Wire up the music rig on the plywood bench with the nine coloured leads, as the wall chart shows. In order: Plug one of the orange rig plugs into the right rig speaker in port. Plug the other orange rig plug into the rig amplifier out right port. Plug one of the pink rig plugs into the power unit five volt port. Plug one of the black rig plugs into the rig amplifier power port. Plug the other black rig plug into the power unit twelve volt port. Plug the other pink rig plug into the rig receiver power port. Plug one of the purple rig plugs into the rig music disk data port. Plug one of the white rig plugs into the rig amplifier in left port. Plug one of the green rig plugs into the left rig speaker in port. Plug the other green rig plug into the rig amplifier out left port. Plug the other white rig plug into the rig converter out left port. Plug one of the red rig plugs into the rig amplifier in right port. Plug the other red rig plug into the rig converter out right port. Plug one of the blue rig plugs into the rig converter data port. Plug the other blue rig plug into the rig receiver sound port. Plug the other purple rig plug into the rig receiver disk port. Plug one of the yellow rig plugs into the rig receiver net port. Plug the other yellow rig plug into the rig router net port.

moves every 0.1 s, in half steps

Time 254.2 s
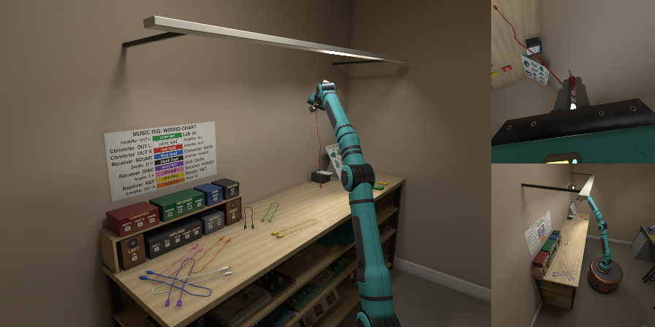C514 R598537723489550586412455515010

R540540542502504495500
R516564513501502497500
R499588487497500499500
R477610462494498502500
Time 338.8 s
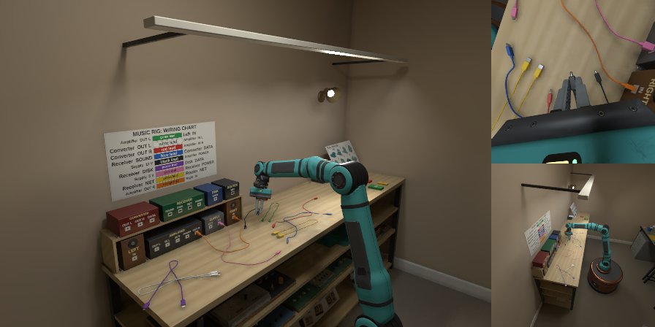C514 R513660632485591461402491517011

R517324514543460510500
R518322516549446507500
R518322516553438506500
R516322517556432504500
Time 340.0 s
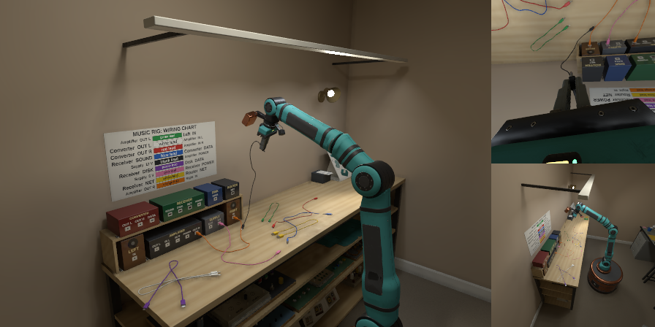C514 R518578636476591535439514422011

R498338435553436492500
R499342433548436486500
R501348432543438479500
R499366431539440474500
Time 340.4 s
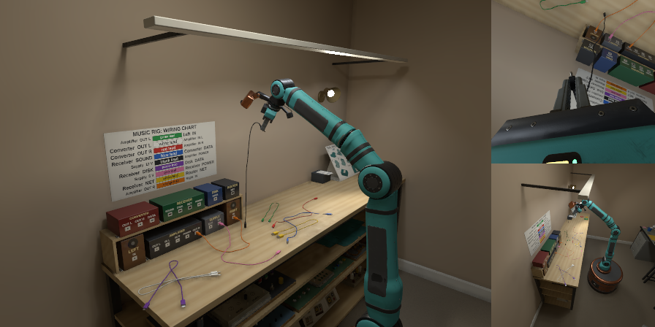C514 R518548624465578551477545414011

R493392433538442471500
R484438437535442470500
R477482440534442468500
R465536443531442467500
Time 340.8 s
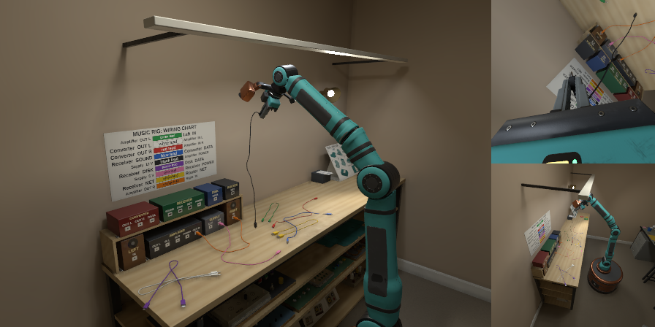C514 R516535615461574554510562422011

R456578447531444465500
R443614453527444462500
R433636457525444457500
R424648461523444451500
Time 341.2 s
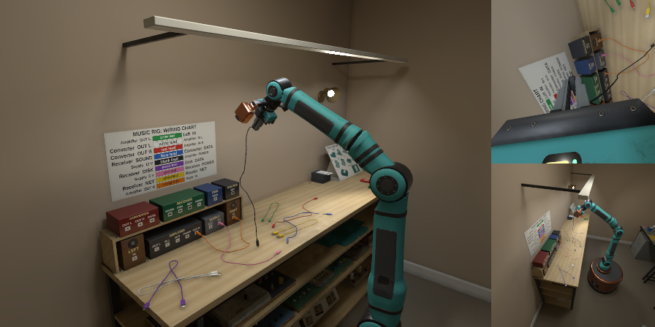C514 R507551606459574554551567446011

R422652460519442448500
R421654462515442444500
R421654462513440438500
R419654463513440438500
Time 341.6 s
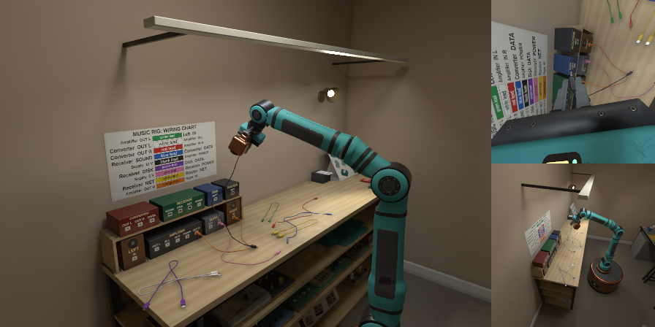C514 R493577600467581549583549475011

R419652463511438439500
R419652463511434445500
R418652466512432451500
R415650465514428461500
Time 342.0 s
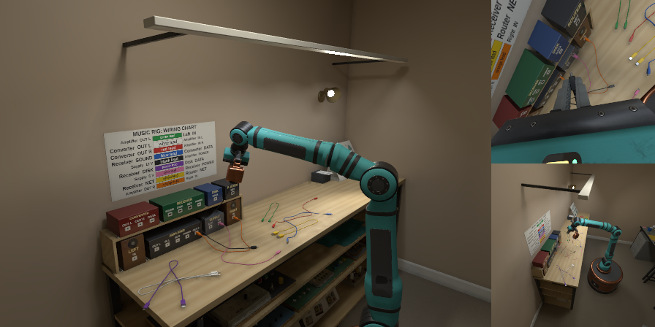C514 R479603595477587545597519512011

R413650465516426471500
R411650464515426480500
R409650465513430490500
R409648465511438495500
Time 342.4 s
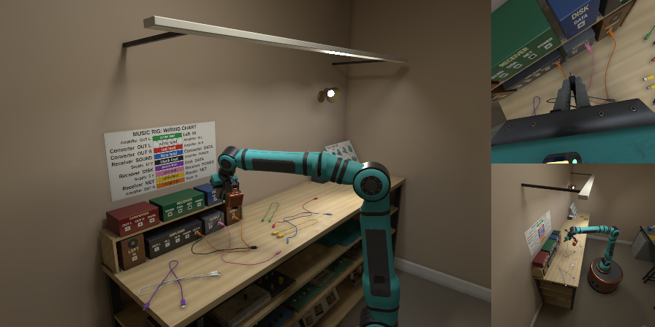C514 R464628590472586542586502552011

R409648465509450501500
R408650468506464504500
R406652475504478505500
R408646488
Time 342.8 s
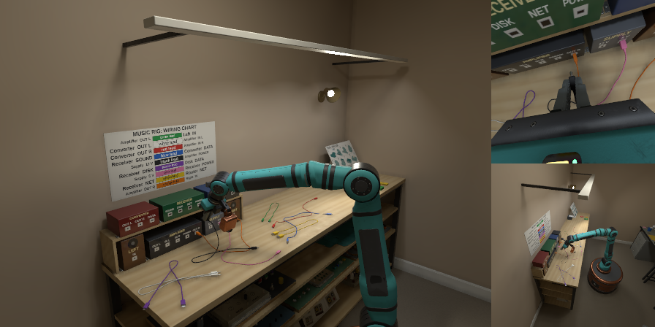C514 R448653585462584538571500571011

R410636499
R425608513
R441578521
R461546521
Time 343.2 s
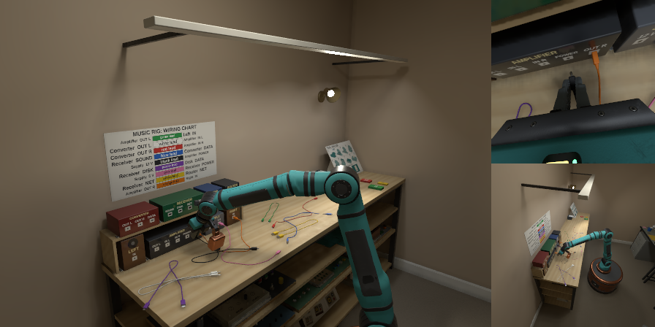C514 R434673586461584538569500572011

R476524519
R487510514
hold
R498500505
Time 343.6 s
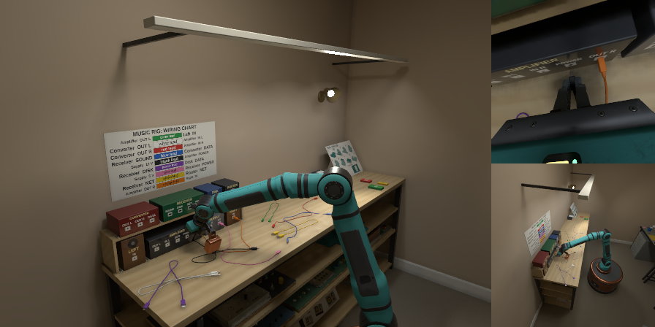C514 R431677588461584538569500572011

hold
R501496502
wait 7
R503496501
hold
hold
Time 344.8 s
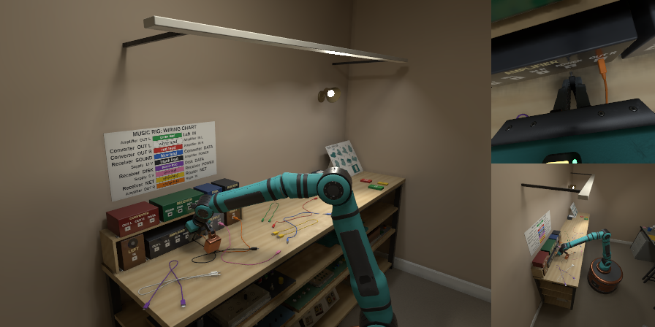C514 R431677589461584538570500572011

R503498503
R501498506
R498496510
R492496512
R488496514
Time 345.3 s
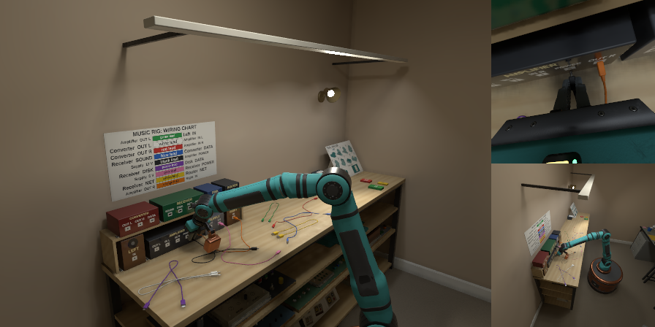C514 R430677590461584538569500572011

R487496514
R486496517
R486498517500500500500
R487498516
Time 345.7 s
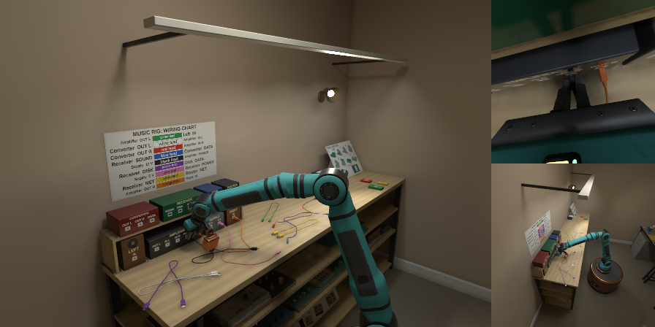C514 R428677592462585537569500572011

R488498514
R495498509
R500498504
R503498501
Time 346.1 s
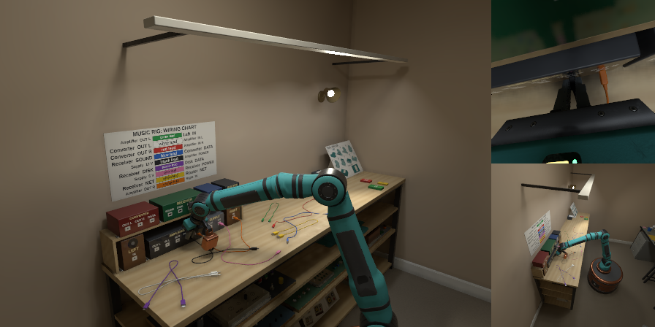C514 R427677592462585536569500572011

R504498500
R506498499
hold
hold
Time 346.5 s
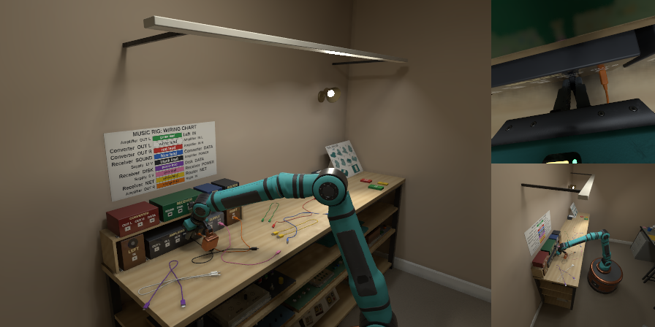C514 R427677592461584537569500572011

R504498500500500500513
hold
hold
hold
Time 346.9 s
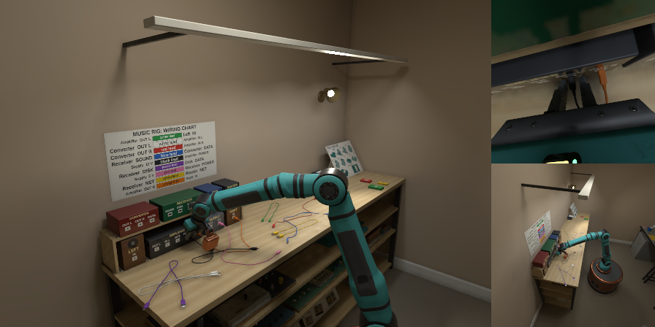C514 R428677593461584537569500572024

hold
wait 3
R504492498
R507486497
R515470489500502500500
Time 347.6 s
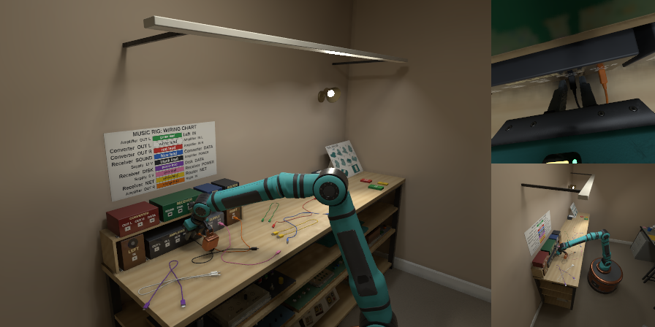C514 R428676592461584537569500572024

R526458484500506500504
R546454480500522500500
R566458482497540497500
R591474483485566491500
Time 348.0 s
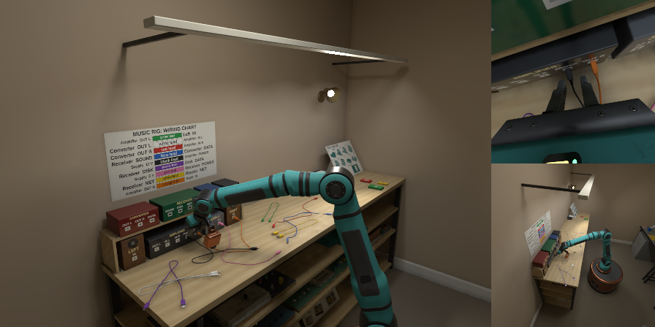C514 R434670589465584541576500565028

R611490485471586484500
R624502484460602482500
R631506481452612486500
R630506479457616492500
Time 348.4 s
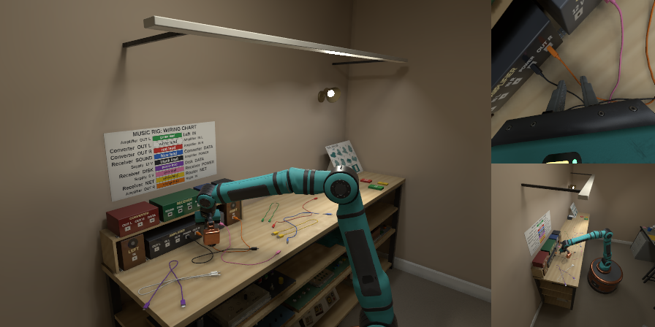C514 R453669586492594534598502518028

R629506481471618497500
R627504482487618499500
R629504486502618495500
R632502487516616487500
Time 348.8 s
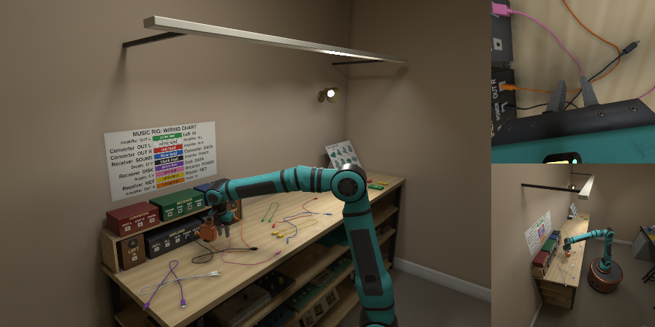C514 R473671583511597521588500452028

R633504486526616474500
R633506486528612464500
R626510485524608459500
R607516485516592467500
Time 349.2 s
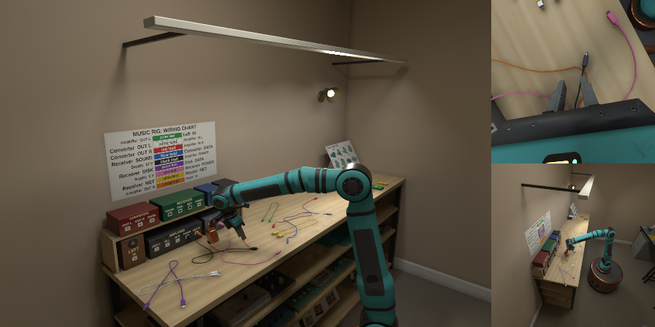C514 R495672580540590518541500409028

R581520485508574479500
R552522489502548490500
R530520494
R514514496499510498500
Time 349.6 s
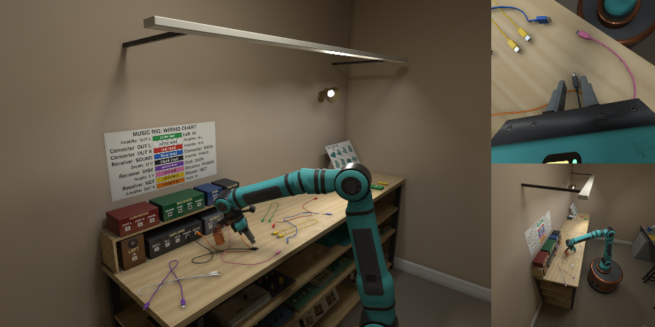C514 R505676578552585505508501400028

R506508499
hold
hold
hold
R502502499
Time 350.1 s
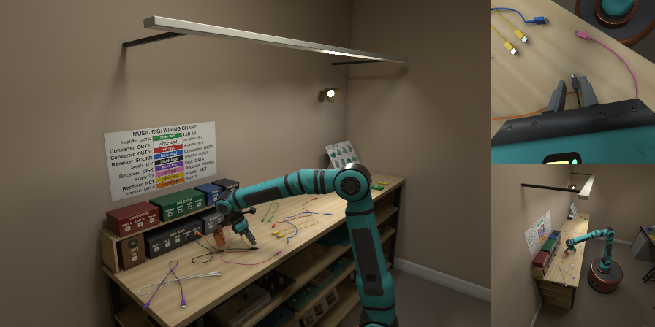C514 R506677578553585504507500400028

R502508499
R502522499
R502532499
R502536499
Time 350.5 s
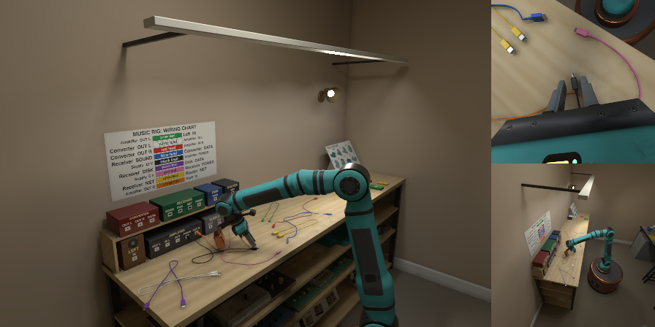C514 R506680578553585504507500400028

R502532499
R502522499
R502512499
hold
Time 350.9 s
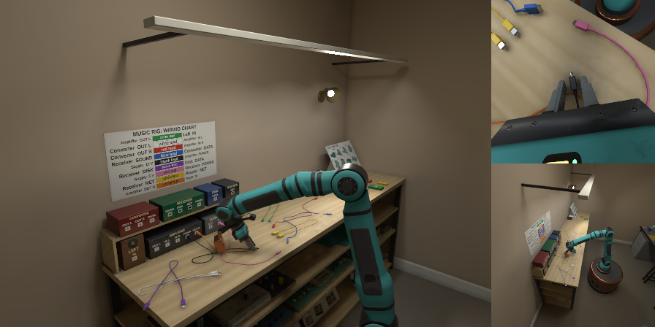C514 R506685578553585504507500400028

hold
hold
R503498501498500501472
hold
hold
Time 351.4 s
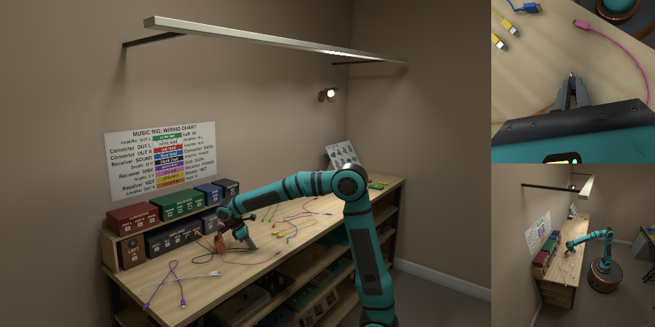C514 R506685578552585504507500400012

R502498499
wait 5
R501500497
hold
hold
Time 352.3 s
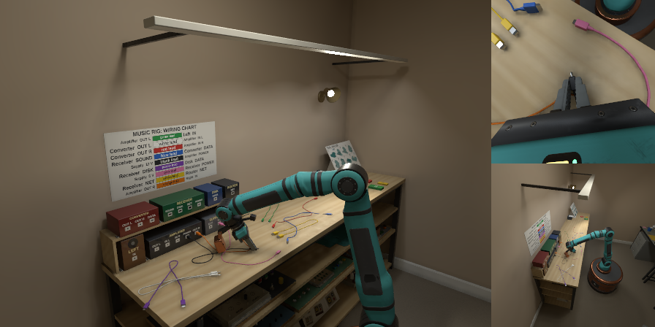C514 R506685578552585504507500400011

R502494499
R502488499
R501472502500498500500
R497456503500492500500
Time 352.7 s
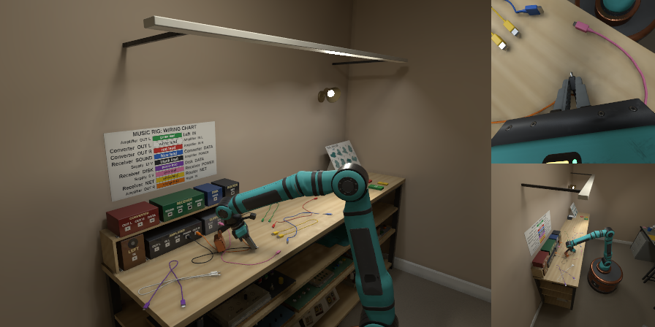C514 R506683578552585504508499400011

R488446514501478502500
R477444523500460504500
R459454535496436515500
R443468544490418526500
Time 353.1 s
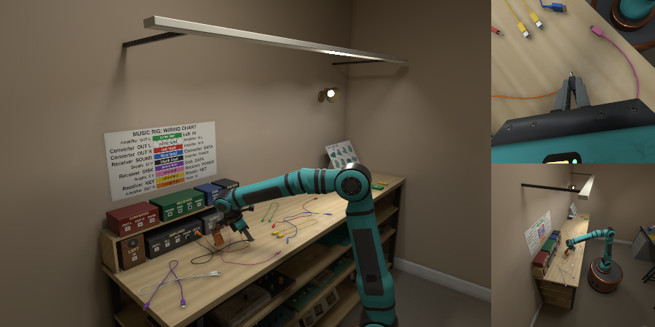C514 R502675581548587513526499404011

R431482547481404537500
R425488549475398539500
R425490549474394531500
R425490549480394519500
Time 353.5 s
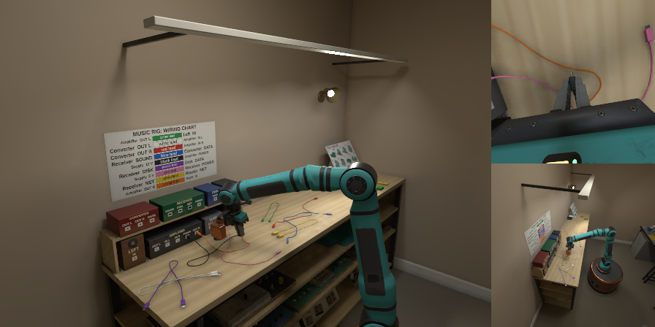C514 R489673590518596520579499439011

R428492551489394509500
R431490552500394504500
R432488553513394501500
R432488553527394502500
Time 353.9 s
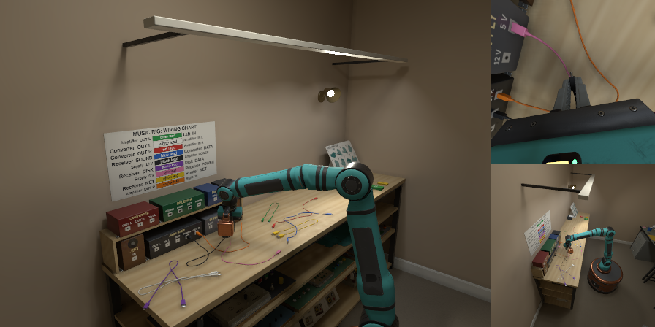C514 R477672599501596526600500495011

R426488556540394507500
R422490557548396514500
R423500553543402519500
R427512549531412517500
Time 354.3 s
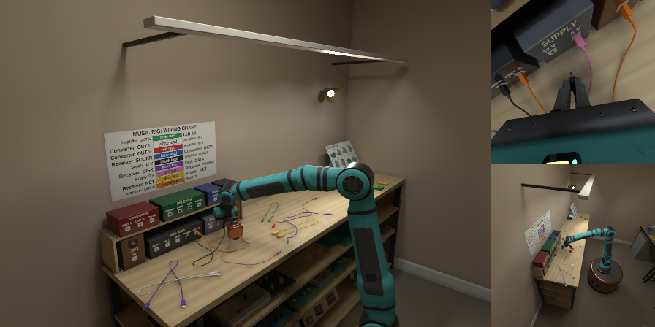C514 R465671609475587541586500551011

R440522539518434512500
R457528532509456507500
R472526521503476503500
R484518513
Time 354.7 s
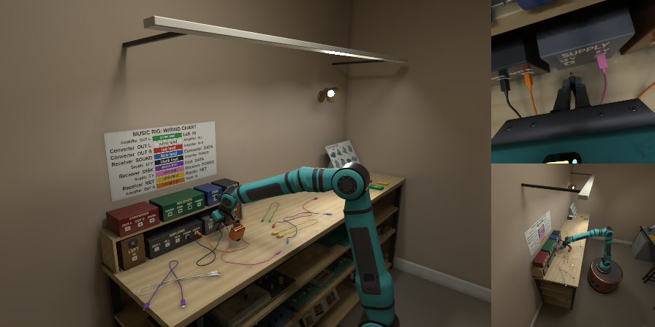C514 R458675614462584538571500571011

R492508508
R495504504
hold
R499500503
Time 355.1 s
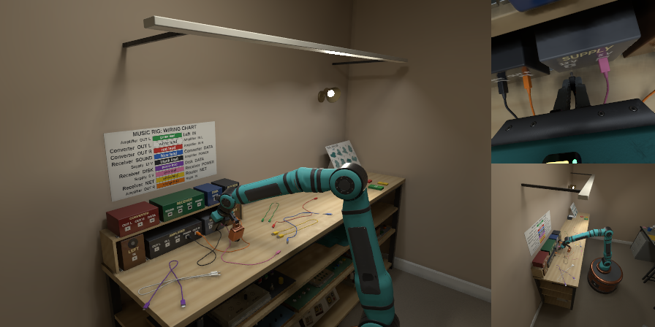C514 R456677615461584538570500572011

hold
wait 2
R500496500
R499496503
R496496506
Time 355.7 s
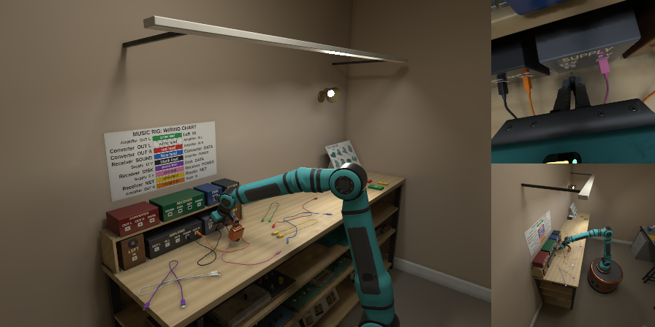C514 R456677615461584538570500572011

R493496509
R490496511
R488496512
R486496513
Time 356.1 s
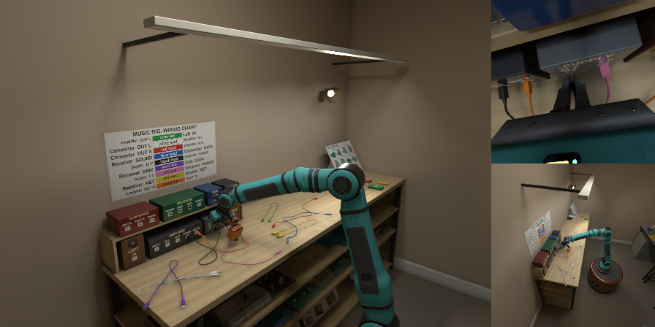C514 R454677617461584538570500572011

R487496514
R485498515
R485498515
R487498514502500504500
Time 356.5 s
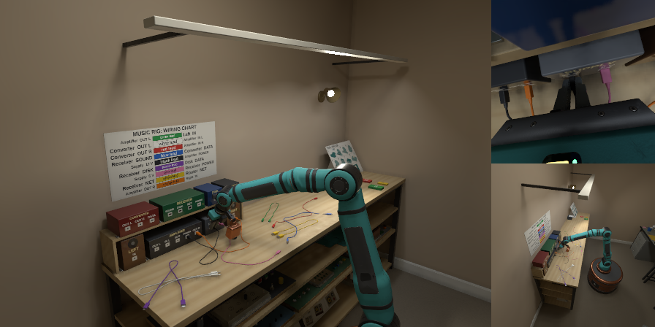C514 R452676619462585537570500572011

hold
R494498507
R497498503
R501498502
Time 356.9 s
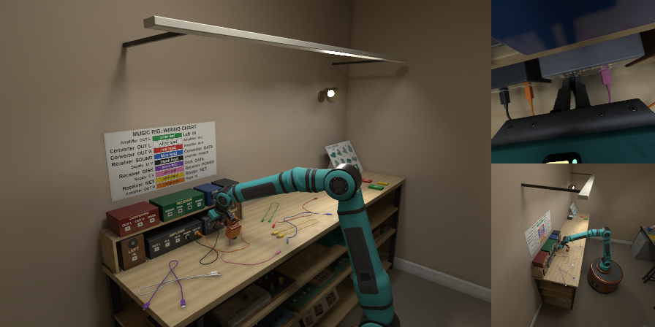C514 R452676619462585537569500572011

R502498499
hold
R502498499
hold
hold
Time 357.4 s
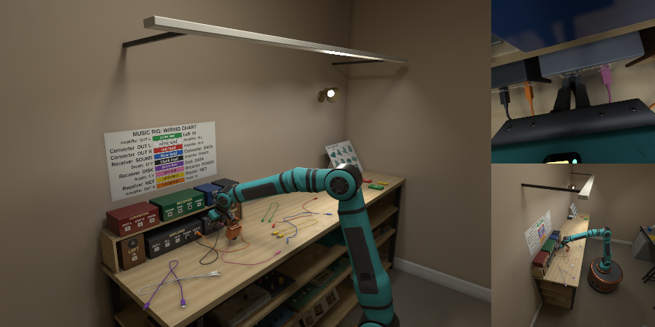C514 R452676619461584537569500572011

R503498501500500500513
hold
hold
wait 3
R503492497
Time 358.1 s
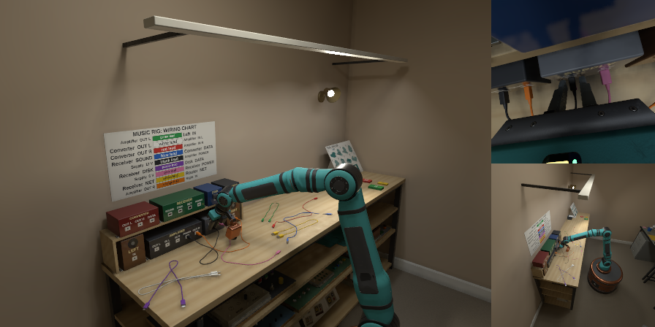C514 R453677619461584537569500572024

R506486493
R516472487
R528460479500504500505
R549454466500514500500
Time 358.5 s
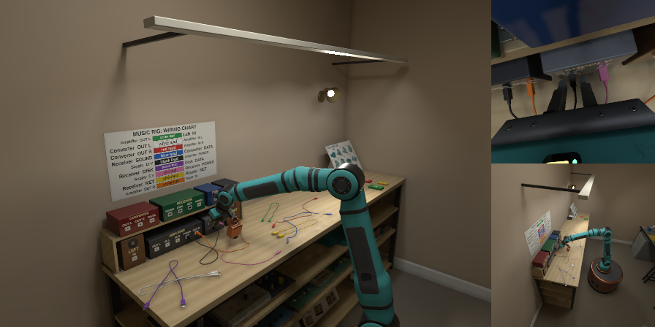C514 R454673617461584537570500572029

R572458454497528499500
R603474440497546497500
R627486430494562496500
R647498422494574496500
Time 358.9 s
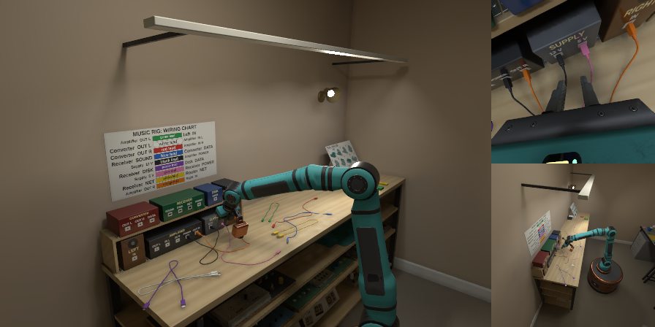C514 R469669608471585543584501555029

R655504416494580496500
R659506414494582496500
R660506412492582497500
R659506410490584498500
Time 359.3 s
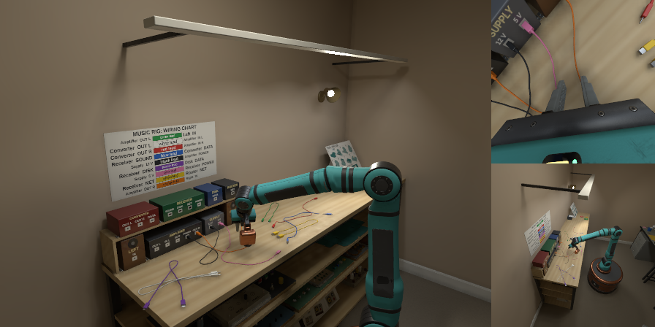C514 R494670594493587548599501512029

R658508408491584499500
R657514409491582499500
R649518412491578499500
R626524424491566499500
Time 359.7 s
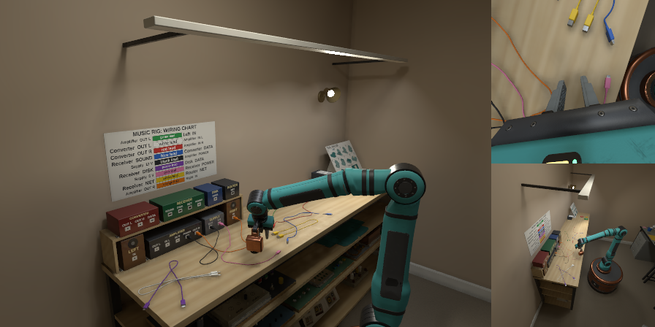C514 R519672579514590542594501467029

R598526440494552501500
R564526462496534500500
R536522478497520499500
R516514491
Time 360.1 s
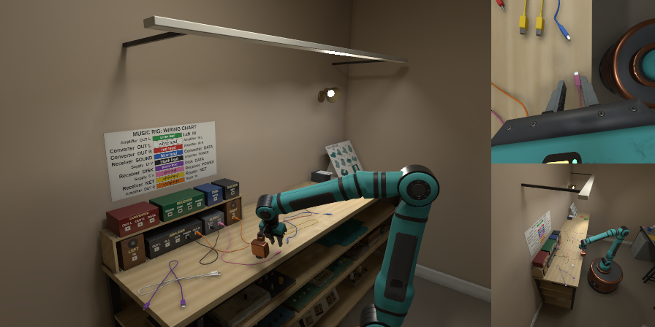C514 R532676571523591536584501445029

R507508495
hold
hold
hold
R502502499
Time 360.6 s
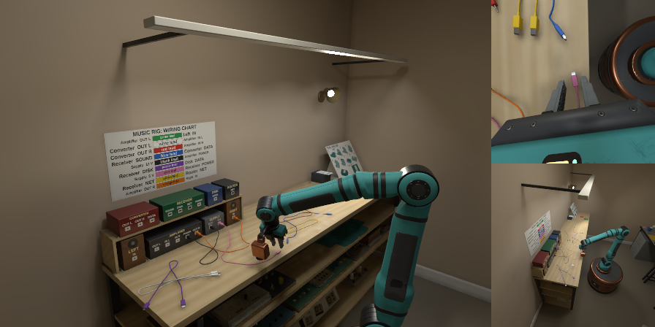C514 R532677570524591535583500444029

R502508499
R504520498
R504530498
R504534498
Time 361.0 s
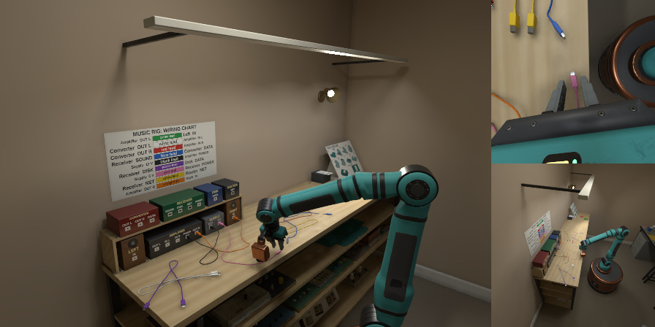C514 R533680570524591535583500444029

R502532499
R502522499
R502514499
hold
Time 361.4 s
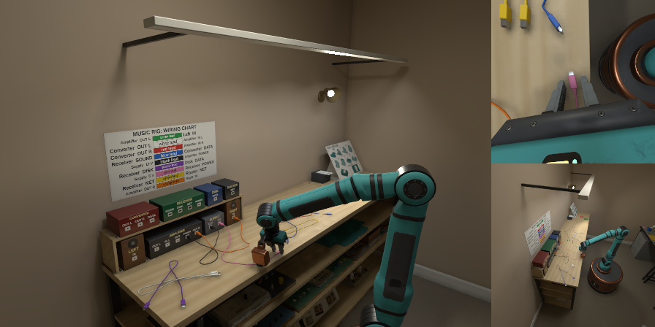C514 R533685570524591535583500444029

hold
hold
R502498499500500500471
hold
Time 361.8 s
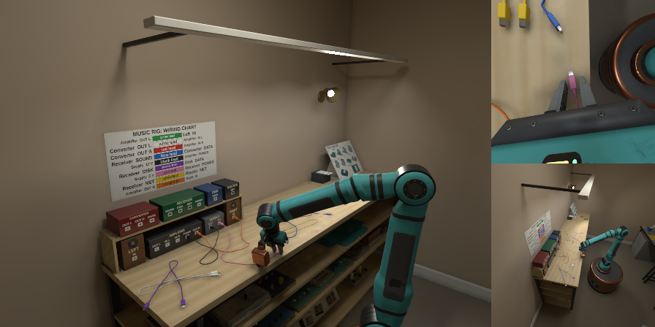C514 R533685570524591535583500444014

hold
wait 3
R500494500
R500486500
R498470501500498500500
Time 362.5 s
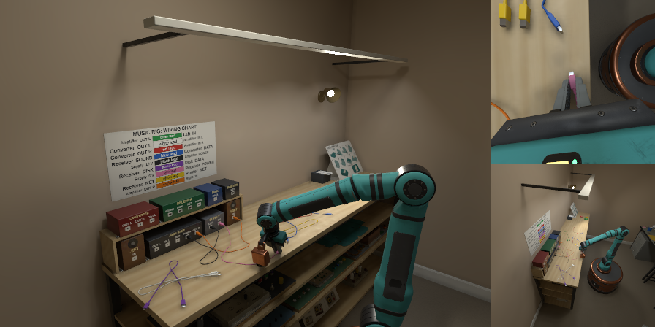C514 R533685570524591535583500444012

R492452501500494500500
R472434510500484500500
R445422519500472500500
R411418532500456500500
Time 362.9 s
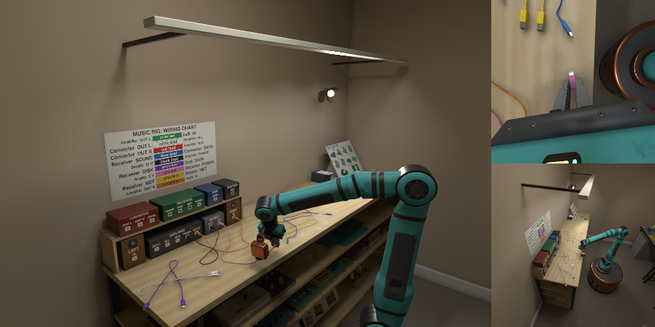C514 R529675572521591536587500451012

R382420540502442499500
R363424546503432501500
R353428548503428501500
R351430549503426501500
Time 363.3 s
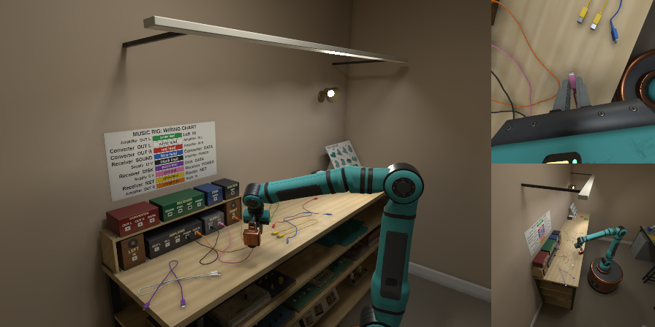C514 R511664578510591541598499479012

R349430548503426501500
R349430548503426503500
R350430545503426503500
R349432548502426504500
